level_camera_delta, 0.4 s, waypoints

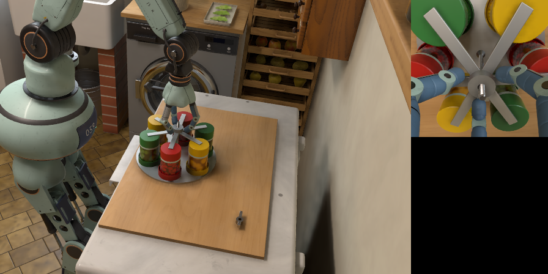R -24 751 1084, 0 100 0, 68 0 73, 40, tips 0 -27 146, 26 14 147, -24 13 147. Base. Camera 885, 5 59 81, 100 -8 0

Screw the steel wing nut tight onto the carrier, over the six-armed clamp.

R502474500500500500501t500499500i499500500m499501500 B500501500
